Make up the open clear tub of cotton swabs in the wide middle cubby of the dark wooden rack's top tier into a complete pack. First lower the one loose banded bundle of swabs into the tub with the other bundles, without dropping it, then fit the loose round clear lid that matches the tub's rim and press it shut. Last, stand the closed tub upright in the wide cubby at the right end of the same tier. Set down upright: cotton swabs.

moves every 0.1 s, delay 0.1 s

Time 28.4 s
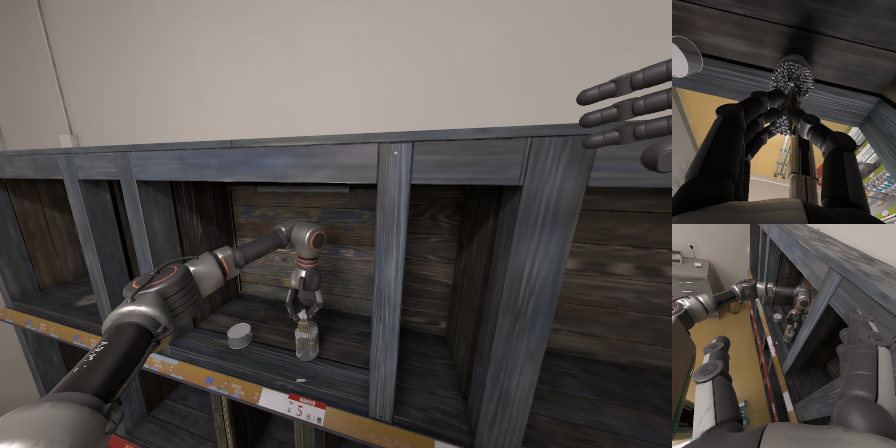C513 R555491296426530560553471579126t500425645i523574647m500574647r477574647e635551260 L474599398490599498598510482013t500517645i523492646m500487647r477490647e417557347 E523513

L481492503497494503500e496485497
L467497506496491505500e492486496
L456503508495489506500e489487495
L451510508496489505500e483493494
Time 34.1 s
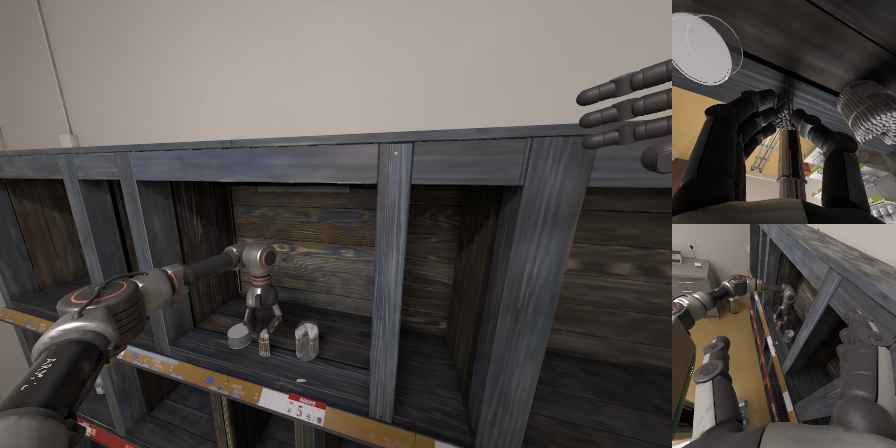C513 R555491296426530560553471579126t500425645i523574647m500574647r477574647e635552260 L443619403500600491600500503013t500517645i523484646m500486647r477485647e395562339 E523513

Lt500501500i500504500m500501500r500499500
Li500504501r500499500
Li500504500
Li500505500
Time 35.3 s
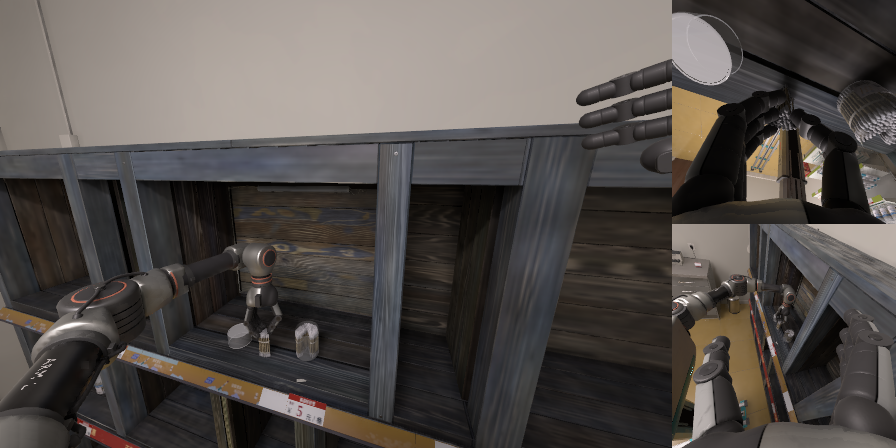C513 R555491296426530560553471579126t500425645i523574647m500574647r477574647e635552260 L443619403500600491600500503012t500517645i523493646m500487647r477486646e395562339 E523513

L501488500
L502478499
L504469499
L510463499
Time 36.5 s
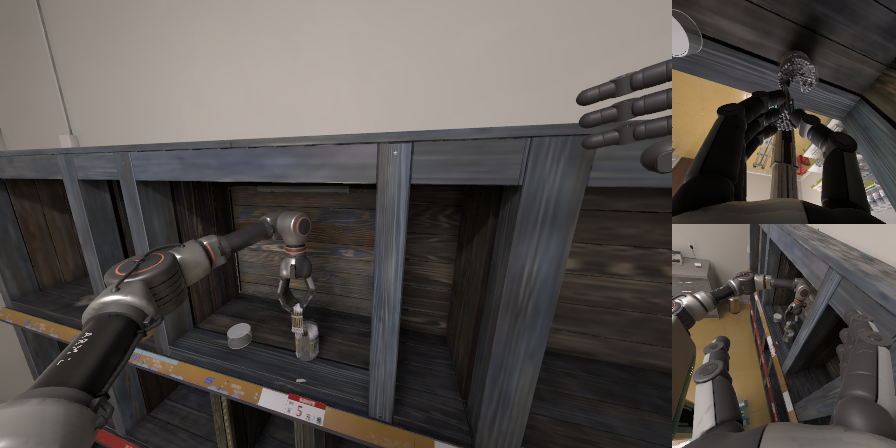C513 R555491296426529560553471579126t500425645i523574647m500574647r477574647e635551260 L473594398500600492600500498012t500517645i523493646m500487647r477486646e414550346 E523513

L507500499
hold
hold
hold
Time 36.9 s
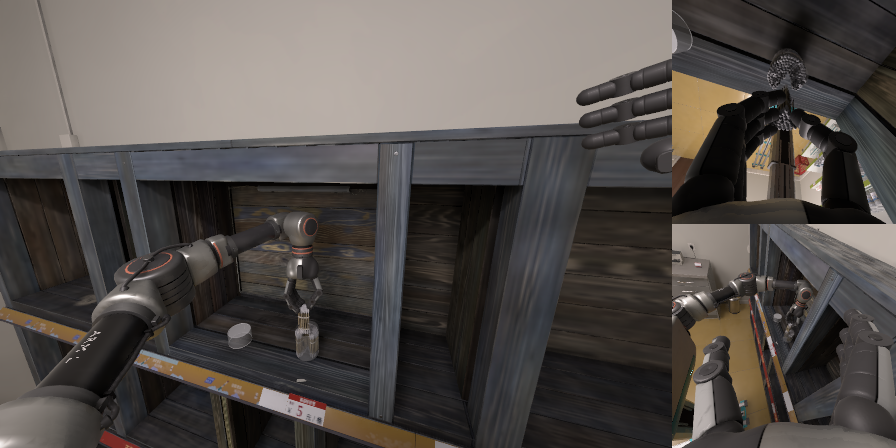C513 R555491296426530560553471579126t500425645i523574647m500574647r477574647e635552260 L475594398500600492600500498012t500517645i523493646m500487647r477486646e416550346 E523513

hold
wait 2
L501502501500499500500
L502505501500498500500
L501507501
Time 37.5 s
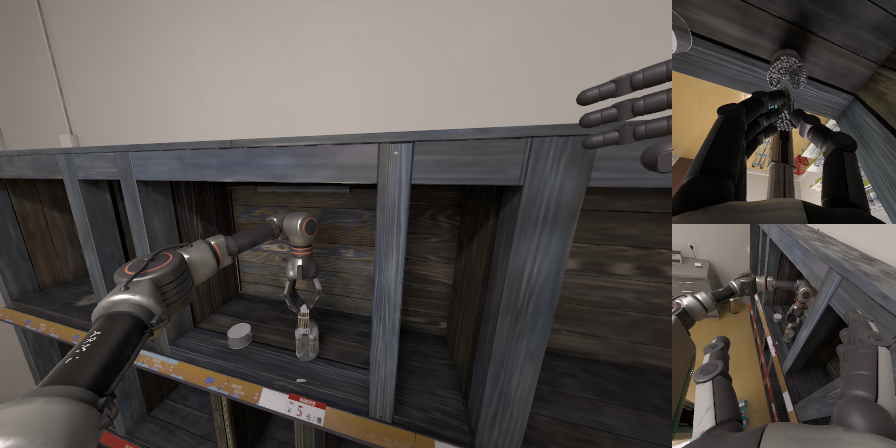C513 R555491296426530560553471579126t500425645i523574647m500574647r477574647e635552260 L475595398500600492600500499012t500517645i523493646m500487647r477486646e416551346 E523513

L501507501
L501506499
L500504498
L500504498
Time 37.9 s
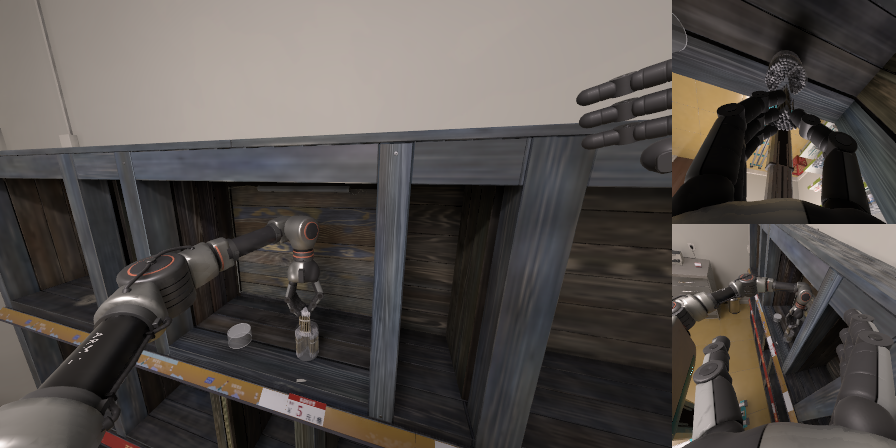C513 R555491296426530560553471579126t500425645i523574647m500574647r477574647e635551260 L476598398500600492600500499012t500517645i523493646m500487647r477486646e416552346 E523513

L500505499
L500507500
L500507501
L500505501
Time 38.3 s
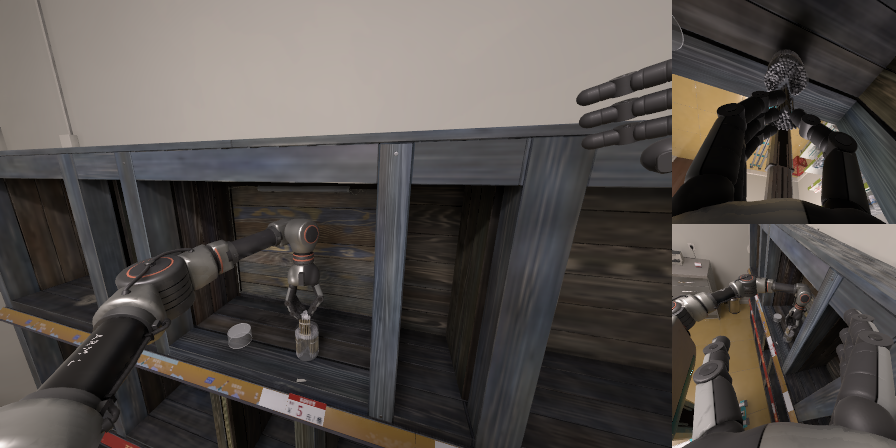C513 R555491296426530560553471579126t500425645i523574647m500574647r477574647e635552260 L476600398500600492600500499012t500517645i523493646m500487647r477486646e415553347 E523513

hold
hold
hold
L500507500
L499515500500499500500
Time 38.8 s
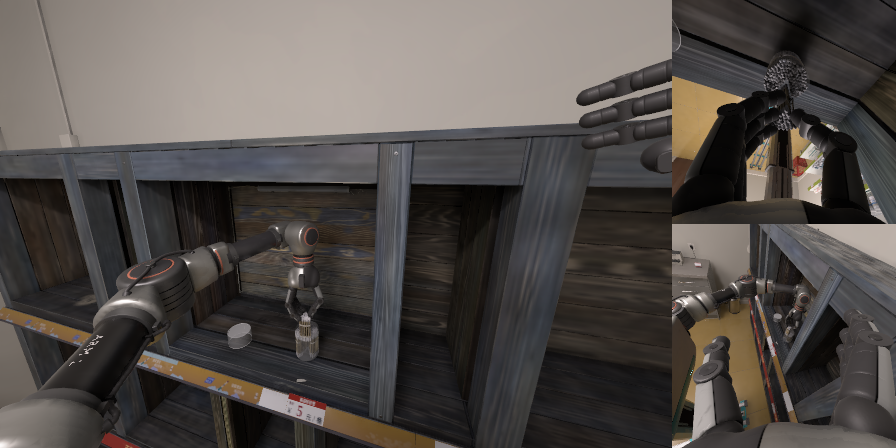C513 R555491296426530560553471579126t500425645i523574647m500574647r477574647e635552260 L476601398500600492600499499012t500517645i523493646m500487647r477486646e415554347 E523513

L499519500
L500519500500499500500
L500516500
L500512500
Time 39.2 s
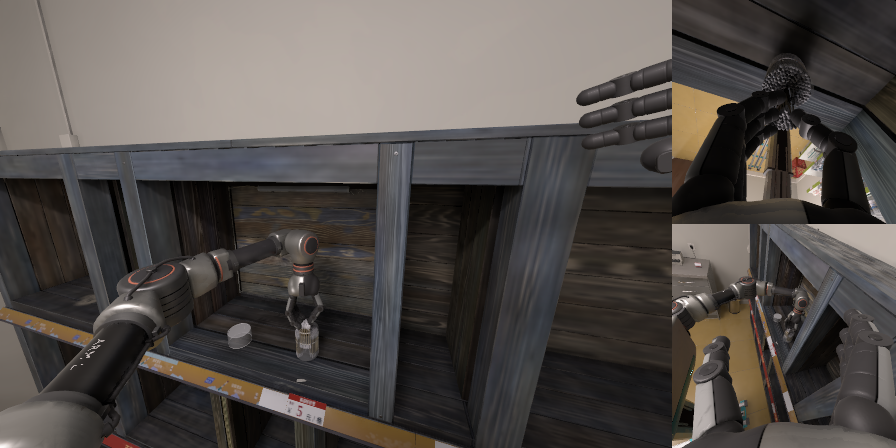C513 R555491296426530560553471579126t500425645i523574647m500574647r477574647e635551260 L475610398500600492600500501012t500517645i523493646m500487647r477486646e414558347 E523513

L500509500
L500508500
L500505500
Lm500501499r500501500
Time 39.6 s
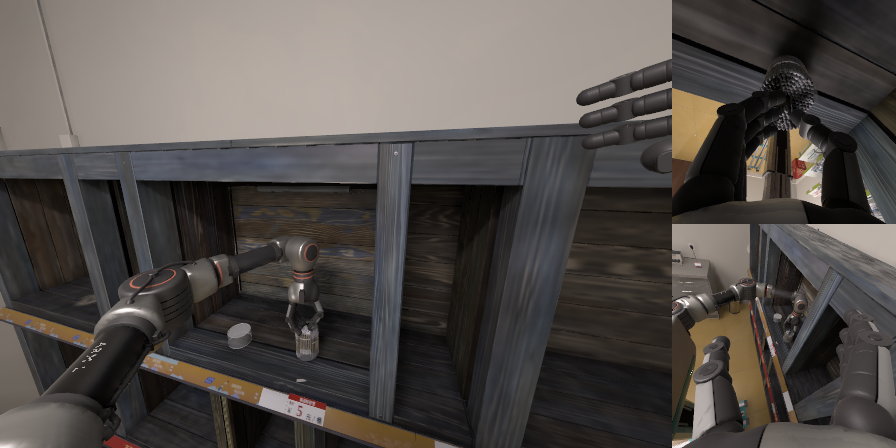C513 R555491296426529560553471579126t500425645i523574647m500574647r477574647e635552260 L475613398500600492600500501012t500517645i523493646m500487647r477486646e414559347 E523513

Lt500499500m500501500r500501500
Lt500501500m500499500r500499500
Lt500502500i500498500m500499500r500498500
Lt500502500i500497500m500498500r500497500
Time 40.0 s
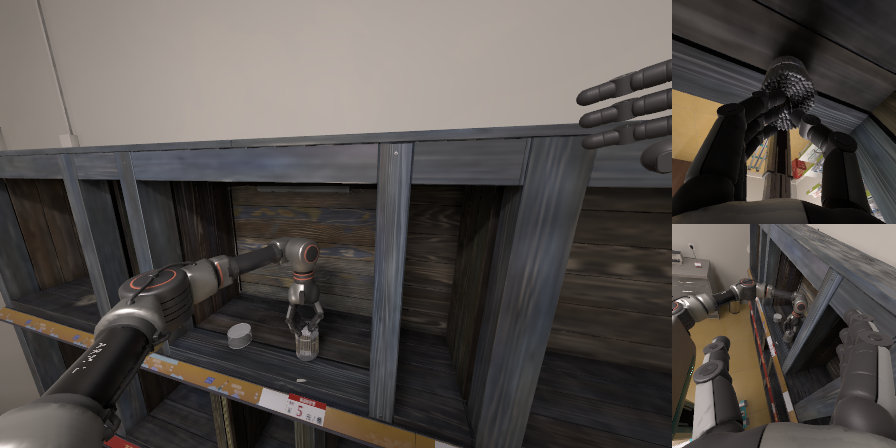C513 R555491296426530560553471579126t500425645i523574647m500574647r477574647e635552260 L475613398500600492600500501013t500518645i523493646m500487647r477486646e414559347 E523513

Lt500503500i500496500m500497500r500497500
Lt500505500i500493500m500494500r500495500
Lt500503500i500490501
Lt500501500r500498500
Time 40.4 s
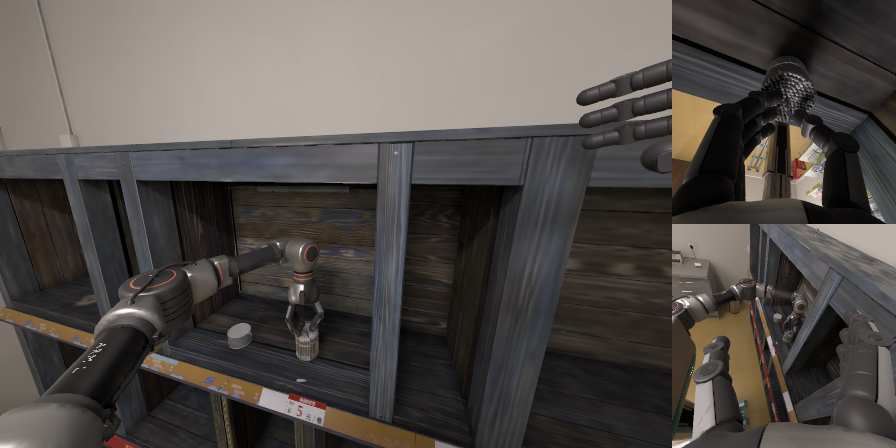C513 R555491296426530560553471579126t500425645i523574647m500574647r477574647e635552260 L475613398500600492600500501021t500521645i523487646m500483647r477482646e414559347 E523513

hold
hold
hold
hold
L500488501502501500500t500505500i500494500m500495500r500495500
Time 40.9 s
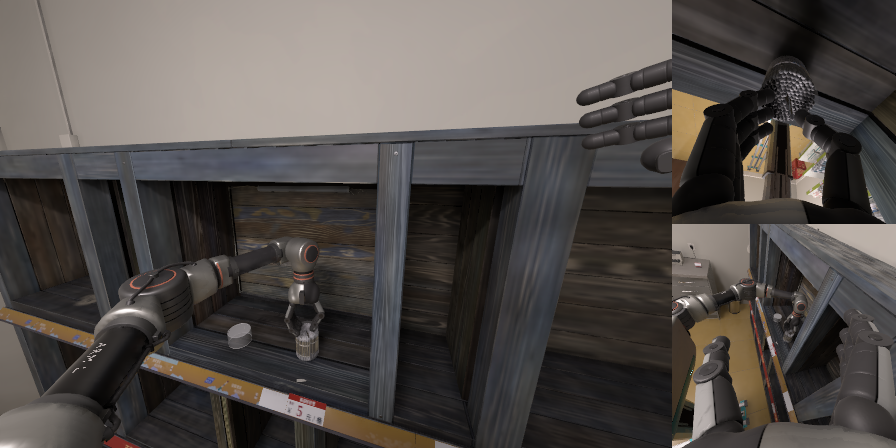C513 R555491296426530560553471579126t500425645i523574647m500574647r477574647e635552260 L475613398500600492600500501024t500522645i523481647m500480647r477480646e414559347 E523513

L501477503504502500500t500511500i500489500m500489500r500489500
L501474504505503500500t500516500i500484500m500484500r500484500
L501478505506504500500t500518500i500482500m500482500r500482500
L501487504t500519500i500481500m500481500r500481500
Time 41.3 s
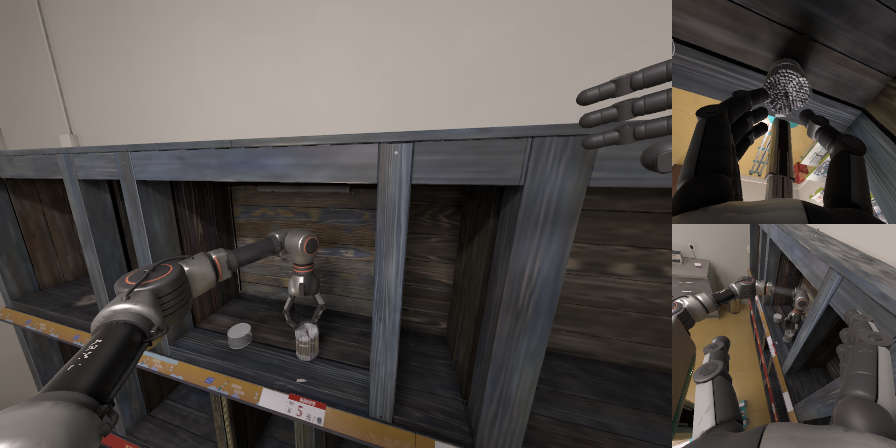C513 R555491296426529560553471579126t500425645i523574647m500574647r477574647e635552260 L476604400500600498600500497046t500532645i523469647m500468647r477468647e413555346 E523513

Lt500519500i500482500m500482500r500482500
hold
L500501500
hold
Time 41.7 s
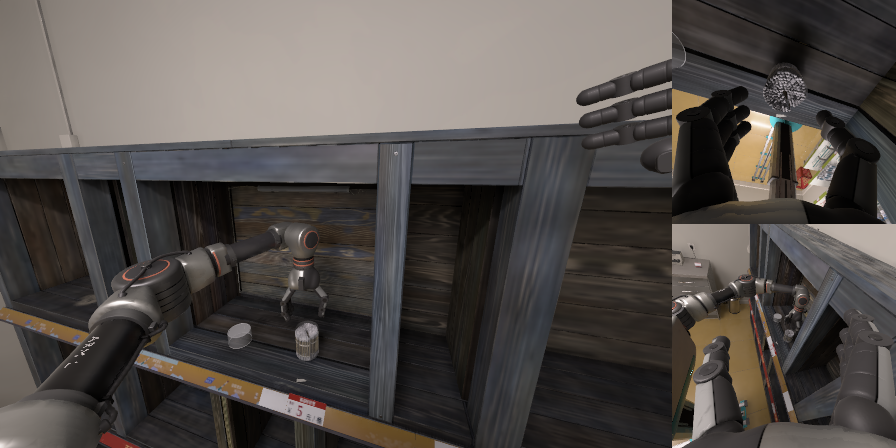C513 R555491296426530560553471579126t500425645i523574647m500574647r477574647e635551260 L476602401500600500600500496084t500551645i523449647m500449647r477449647e414554346 E523513

hold
hold
hold
hold
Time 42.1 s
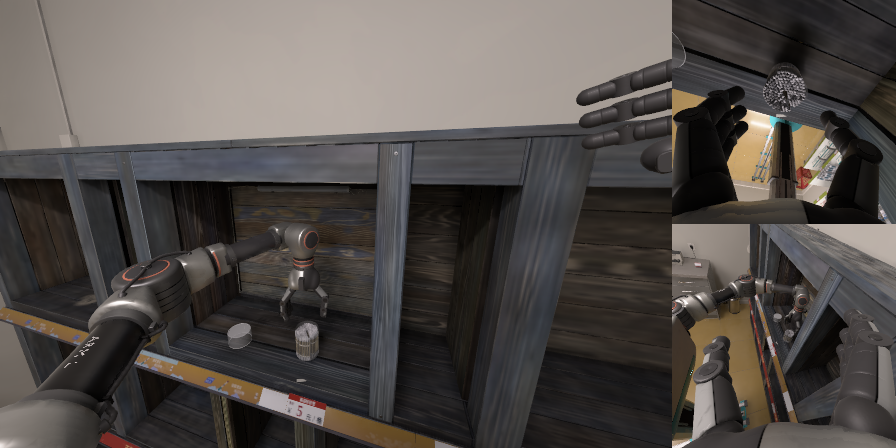C513 R555491296426529560553471579126t500425645i523574647m500574647r477574647e635552260 L476602400500600500600500496088t500553645i523448647m500448647r477448647e413554346 E523513

L488500503t500501500i500499500r500499500
L475500506
L463501508
L455503509e475498490
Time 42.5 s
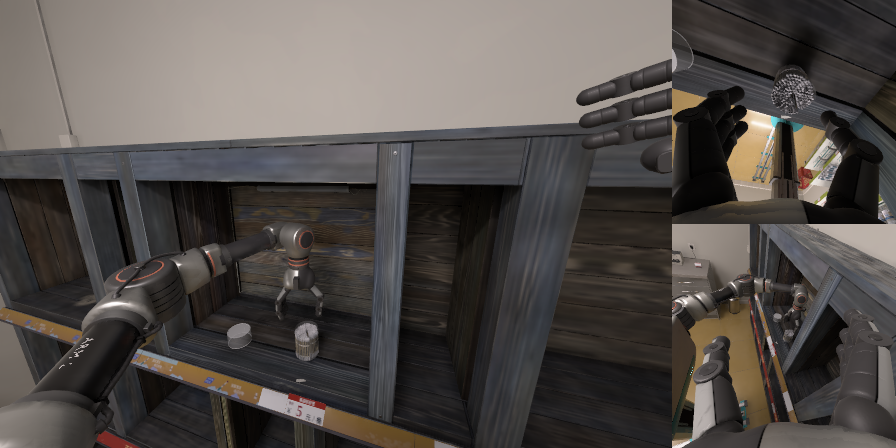C513 R555491296426529560553471579126t500425645i523574647m500574647r477574647e635552260 L468602402500600500600500496088t500554645i523448647m500448647r477448647e407555344 E523513

L451506510500501500500e474500489
L451509511
L452515510500501501500
L454518510500502501500
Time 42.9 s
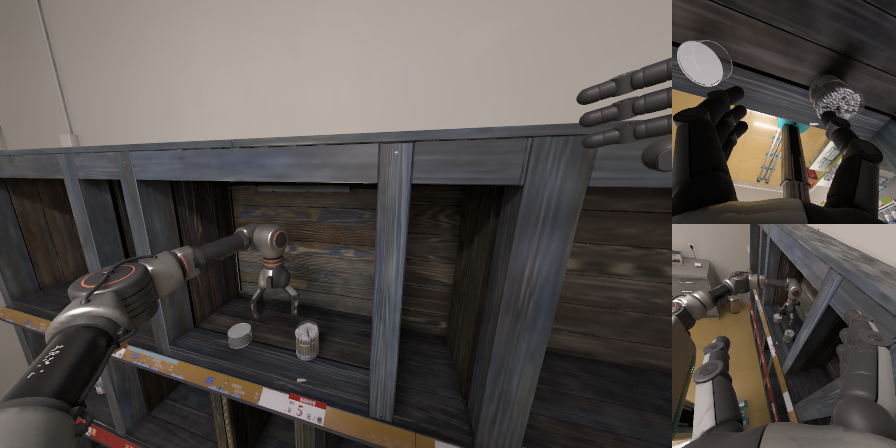C513 R555491296426529560553471579126t500425645i523574647m500574647r477574647e635551260 L447606407500600500600500495088t500554645i523448647m500448647r477447647e397556340 E523513

L455520510500502500500
L455522510
L457522509501501500500
L463521508501502500500
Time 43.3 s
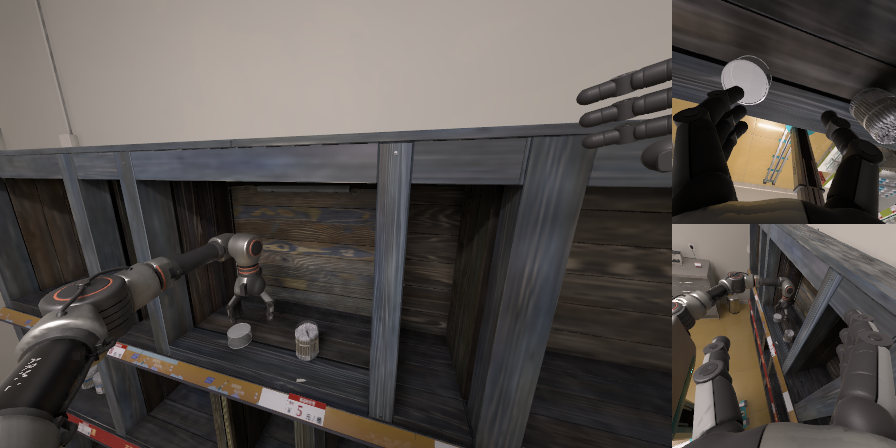C513 R555491296426530560553471579126t500425645i523574647m500574647r477574647e635551260 L427615411501600500600499492088t500554645i523448647m500448647r477447647e390561336 E523513

L473518506
L483515504
L492509502500500501500
hold
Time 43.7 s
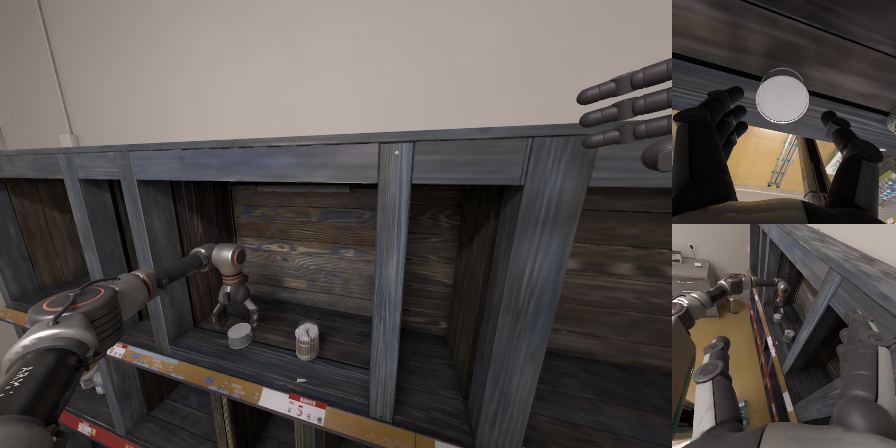C513 R555491296426530560553471579126t500425645i523574647m500574647r477574647e635551260 L417622414501600500600499491088t500554645i523448647m500448647r477447647e389563335 E523513

hold
hold
hold
L499500500
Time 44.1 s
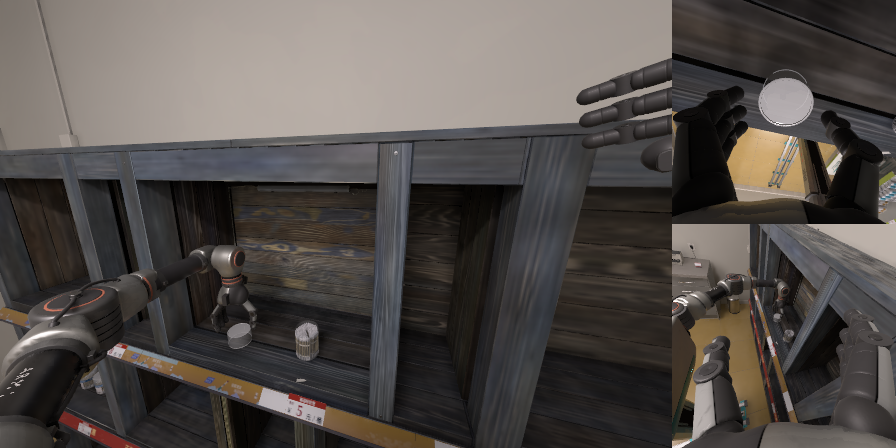C513 R555491296426530560553471579126t500425645i523574647m500574647r477574647e635551260 L417623414500600500600500491088t500554645i523448647m500448647r477447647e389563335 E523513

hold
hold
hold
L500508501t500496500i500504500m500504500r500505500
L500516501
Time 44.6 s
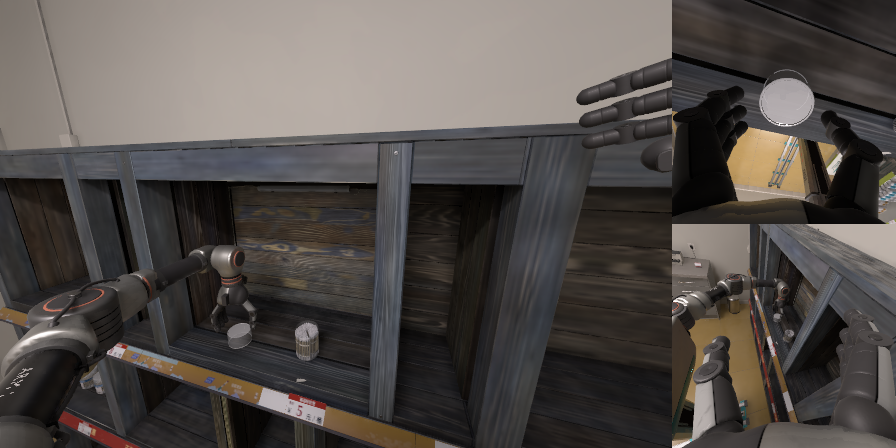C513 R555491296426529560553471579126t500425645i523574647m500574647r477574647e635551260 L416624414500600500600500491088t500554645i523448647m500448647r477448647e389564336 E523513

L500518501r500504500
L500516500t500500499i500499500m500499500r500499500
L500509500t500500499r500499500
Lt500501500i500499500m500499500r500500499
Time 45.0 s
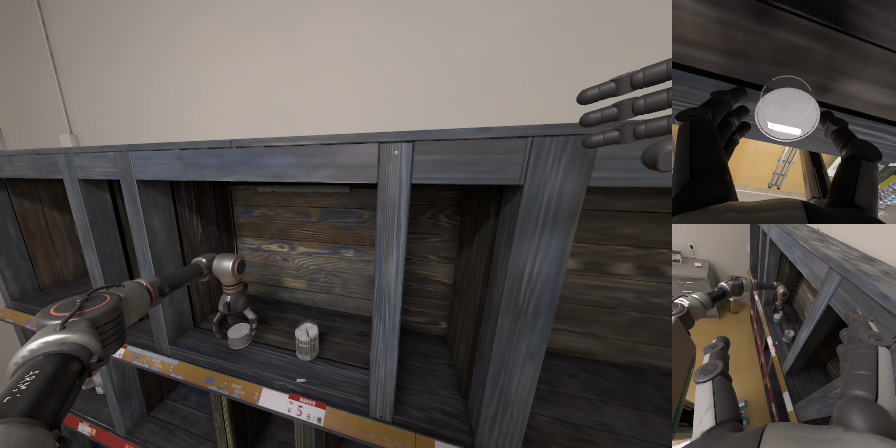C513 R555491296426530560553471579126t500425645i523574647m500574647r477574647e635551260 L416630414500600500600500491083t500551645i523450647m500450647r477451647e389566336 E523513

Lm500501500r500501500
Lt500498500i500501499r500502500
L500500500t500494500i500504499m500504499r500506500
Lt500495500i500504500
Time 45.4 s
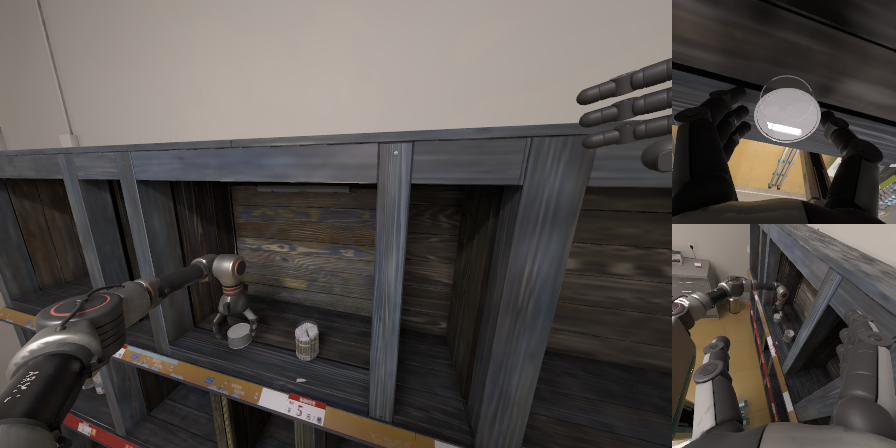C513 R555491296426529560553471579126t500425645i523574647m500574647r477574647e635551260 L416630414500600500600500491081t500550645i523451646m500452647r477453646e389566336 E523513

Lt500496500i500505500m500504500r500505500
Li500505500m500505500r500505500
Lt500498500i500505500m500505500r500505500
Lt500497500i500505500m500505500r500505500
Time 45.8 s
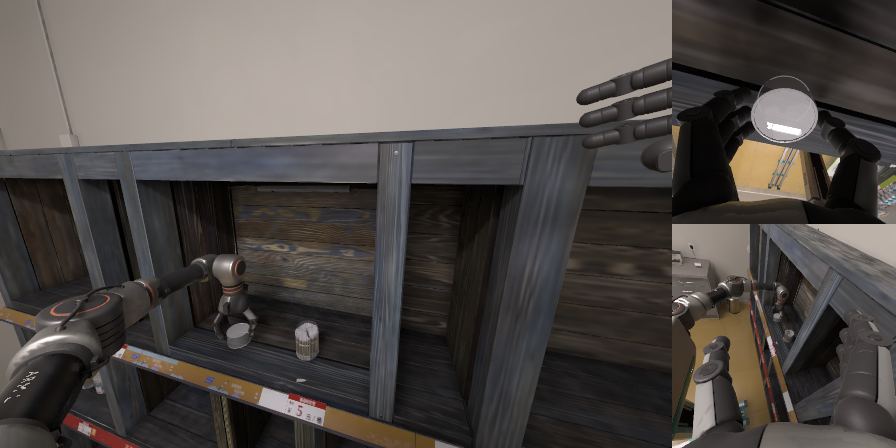C513 R555491296426530560553471579126t500425645i523574647m500574647r477574647e635551260 L416630414500600500600500491073t500547645i523457646m500457646r477460646e389566336 E523513

Lt500502500i500505500m500500501r500505500
Li500505500r500505500
Li500505500r500505500
Lt500501500i500505500m500500499r500505500
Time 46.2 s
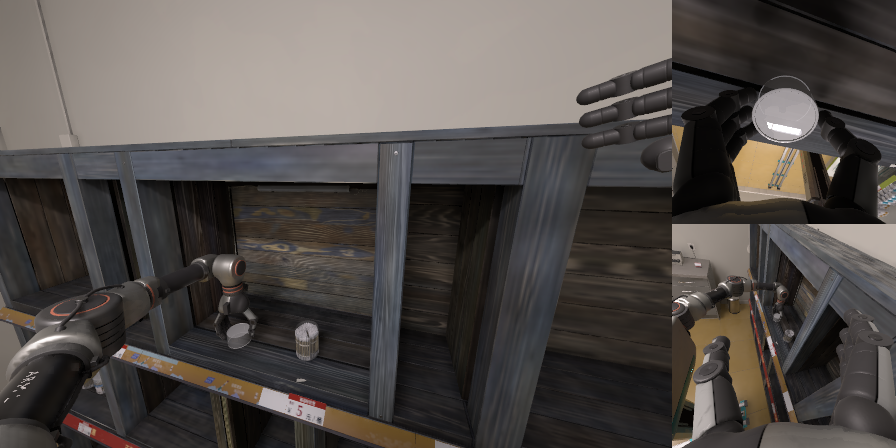C513 R555491296426530560553471579126t500425645i523574647m500574647r477574647e635551260 L416630414500600500600500491074t500548645i523462647m500457647r477465646e389566336 E523513

Li500505500m500499499r500505500
Li500505500r500499500
Lt500498500i500499500m500501500r500499500
Lt500497500i500499500r500499500
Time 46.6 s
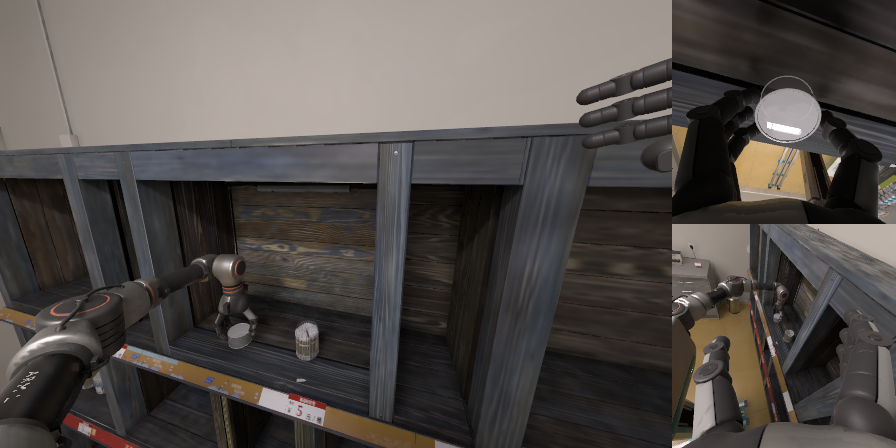C513 R555491296426530560553471579126t500425645i523574647m500574647r477574647e635551260 L416630414500600500600500491075t500549645i523465647m500456646r477466647e389566336 E523513

Lr500501500
hold
Li500501500
hold
L500499500
L501492500
L504483499
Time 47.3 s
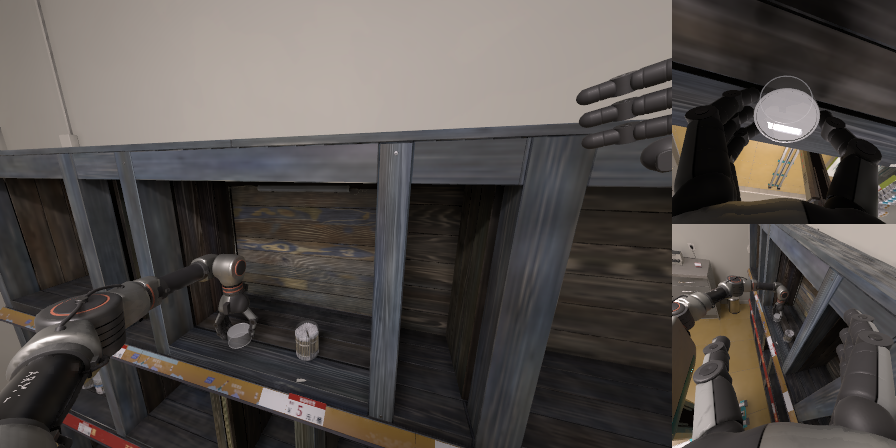C513 R555491296426530560553471579126t500425645i523574647m500574647r477574647e635551260 L417629414500600500600500491073t500548645i523464647m500457647r477466647e389566336 E523513

L509473497
L515466496
L524463494
L532464493
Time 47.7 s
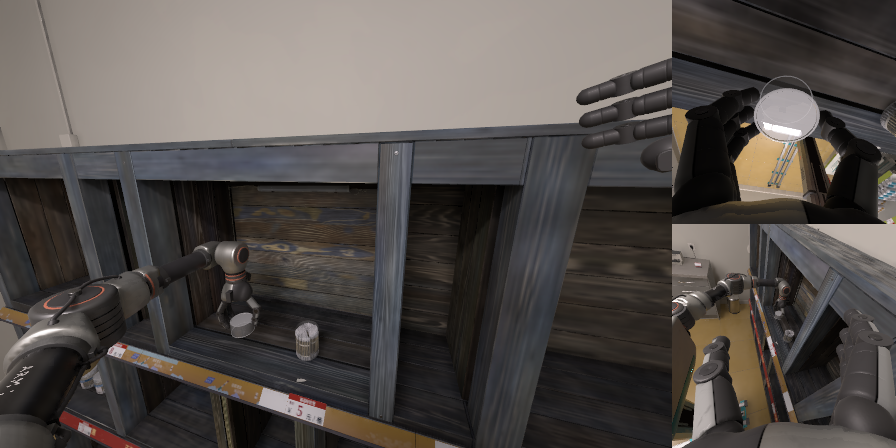C513 R555491296426530560553471579126t500425645i523574647m500574647r477574647e635551260 L423615412500600500600500491073t500548645i523464647m500457647r477466647e390561336 E523513

L540473491e511486505
L546483490e515489508
L548490490e517492508
L549493489e519495509
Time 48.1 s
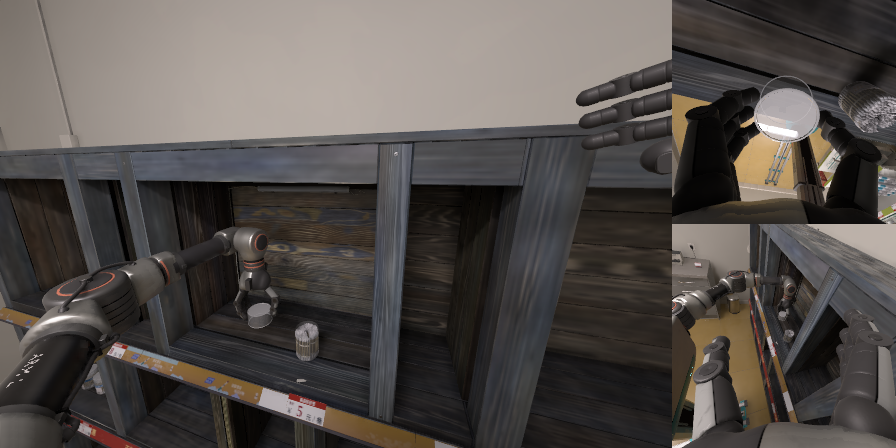C513 R555491296426530560553471579126t500425645i523574647m500574647r477574647e635551260 L442606408500600501600500491073t500548645i523464647m500457647r477466647e396556339 E523513

L549495488
L549498488
L547501489
L544502490
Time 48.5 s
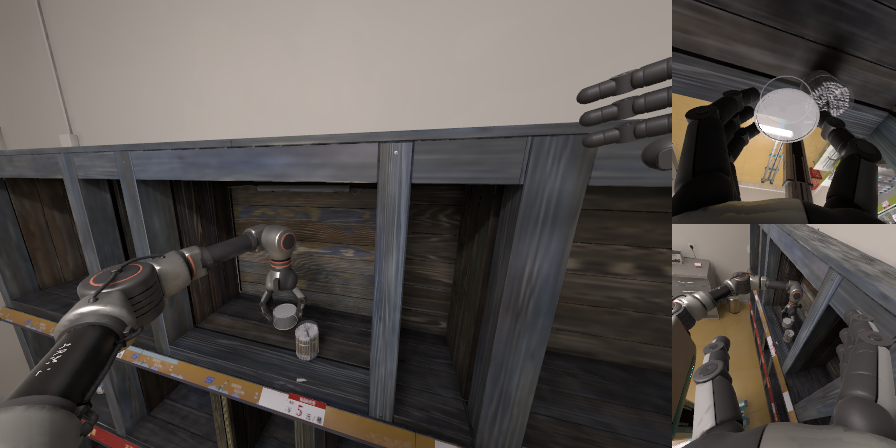C513 R555491296426530560553471579126t500425645i523574647m500574647r477574647e635551260 L464605403500600500600500491073t500548645i523464647m500457647r477466647e406554344 E523513

L534502493
L523502495t500499500
L511501497
L503501499t500501500i500499500m500499500r500499500
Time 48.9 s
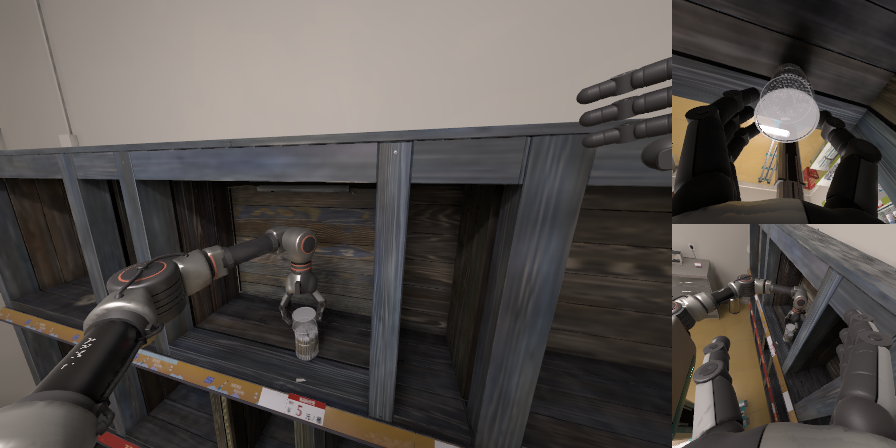C513 R555491296426529560553471579126t500425645i523574647m500574647r477574647e635551260 L475605400500600500600500491073t500548645i523464647m500457647r477466647e412555346 E523513

Lm500499500
Lm500501500
Lm500501500
hold
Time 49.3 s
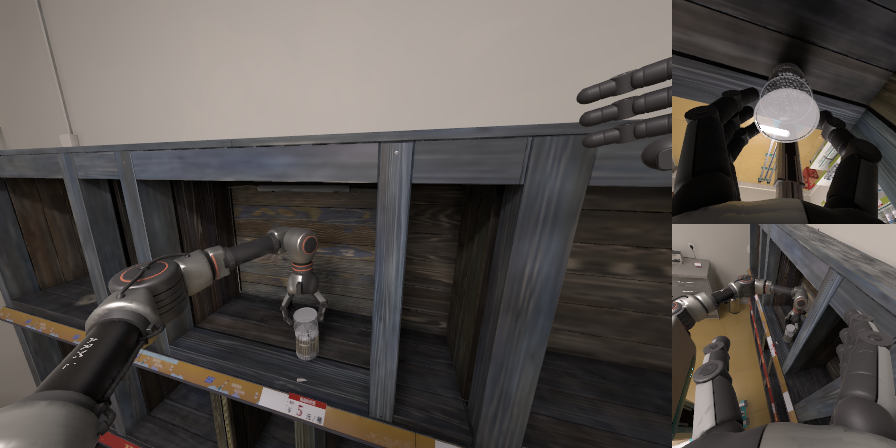C513 R555491296426530560553471579126t500425645i523574647m500574647r477574647e635551260 L475606400500600500600500491073t500549645i523464647m500457647r477466647e412555346 E523513

hold
hold
hold
L498500500500500496500
L497501501500500493500
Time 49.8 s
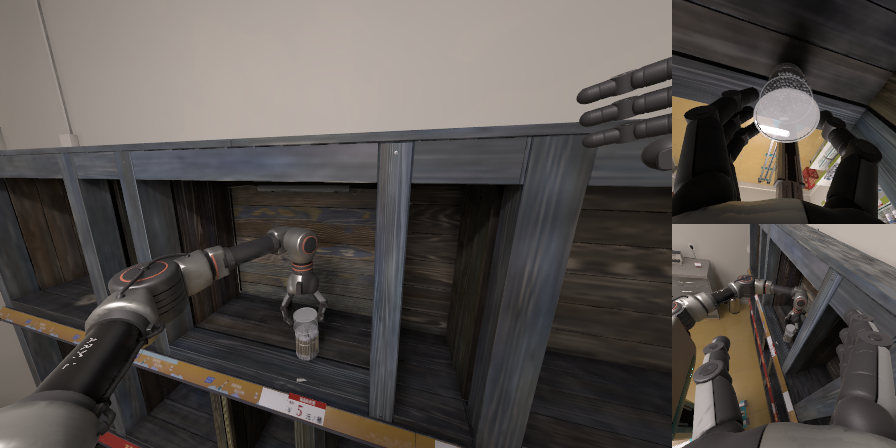C513 R555491296426529560553471579126t500425645i523574647m500574647r477574647e635551260 L474606400502600500600498491073t500549645i523464647m500458647r477465647e411555346 E523513

L496502501500500492500
L495502501500500492500
L497502500499500494500
L498502500499500496500
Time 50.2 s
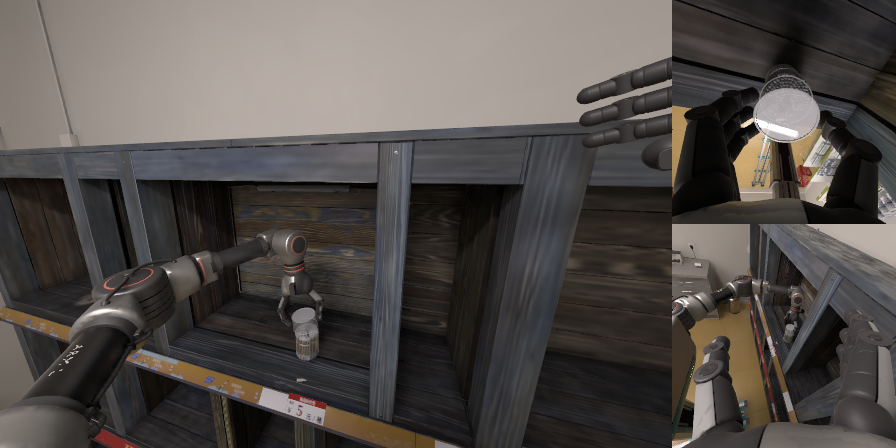C513 R555491296426530560553471579126t500425645i523574647m500574647r477574647e635551260 L473607400513599499599487491073t500549645i523463647m500458647r477465647e406558344 E523513

L500501500
L502501500
hold
L502500499
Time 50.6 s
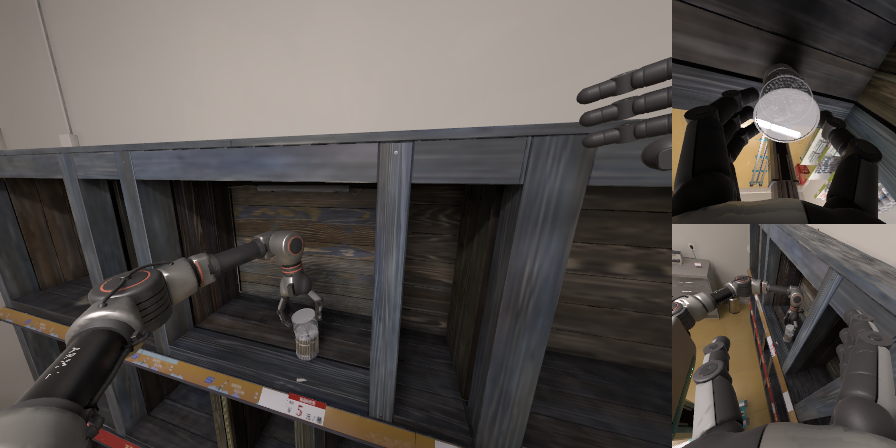C513 R555491296426529560553471579126t500425645i523574647m500574647r477574647e635551260 L473607400515599499598485491073t500549645i523463647m500458647r477465647e405558344 E523513

L502500499
L502500500
L502500500
L502501500500500501500
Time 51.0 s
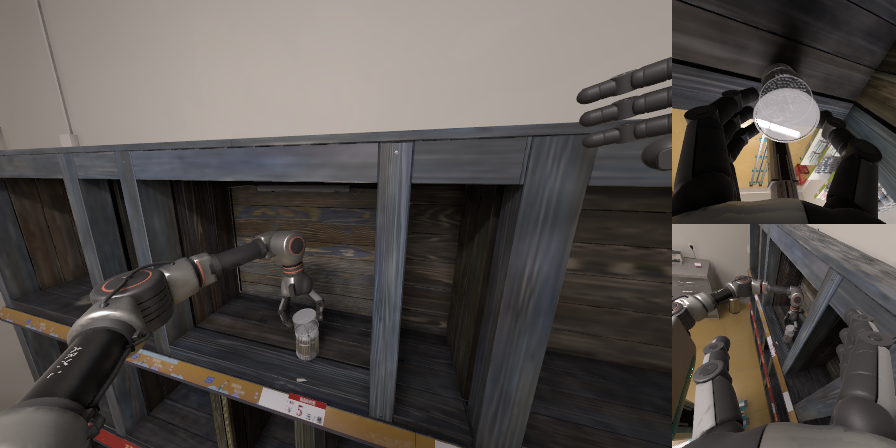C513 R555491296426530560553471579126t500425645i523574647m500574647r477574647e635551260 L474607400515599499598485491073t500549645i523463647m500458647r477465647e406558344 E523513

L503501500500500502500
L503500500501500503500
L502501500501500504500
L502501500500500504500
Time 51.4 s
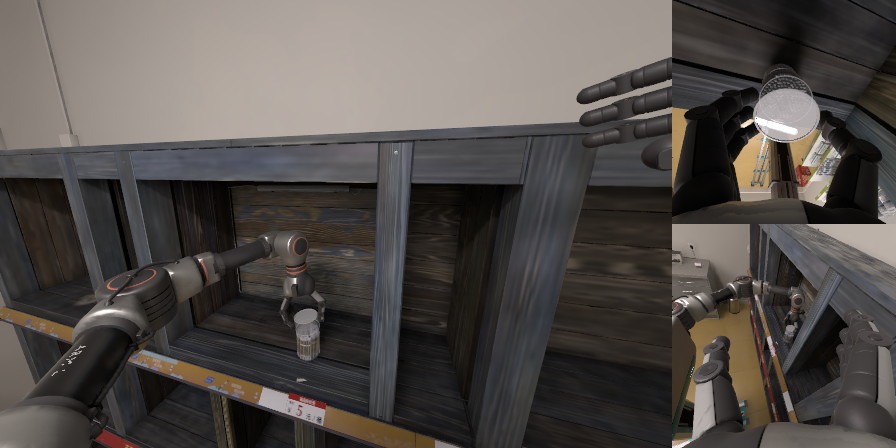C513 R555491296426530560553471579126t500425645i523574647m500574647r477574647e635551260 L475607400510599500599490491073t500549645i523463647m500458647r477465647e408558345 E523513

L502501500500500503500
L502501500500500503500
L502501500500500504500
L502501500501500504500
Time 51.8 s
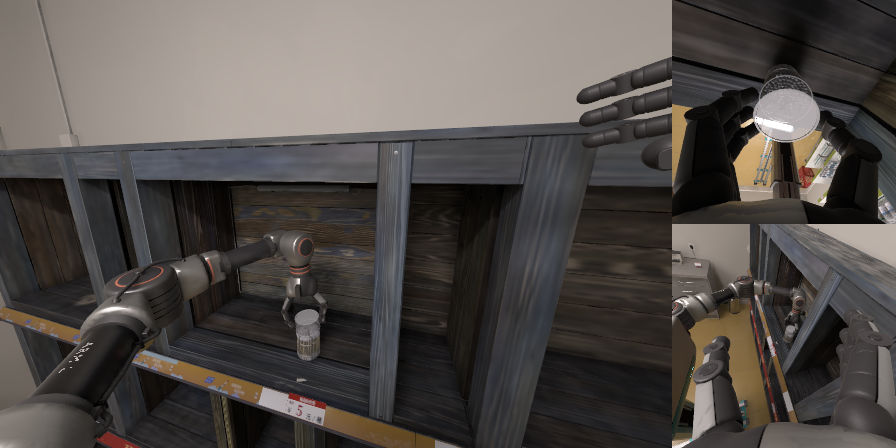C513 R555491296426530560553471579126t500425645i523574647m500574647r477574647e635551260 L476608400505600500599495491073t500549645i523463647m500458647r477465647e411557346 E523513

L502501499501500503500
L501501499500500503500
L501501500500500503500
hold
